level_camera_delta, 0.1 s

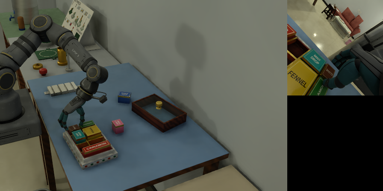R -242 703 980, -2 100 0, -87 -2 -49, 47, tips 13 8 104, 20 67 105, 5 68 105. Base. Camera 771, 2 50 87, 100 -3 0

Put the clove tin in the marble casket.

R502492502500498500508t500493500i500504500m500503500 B500500500
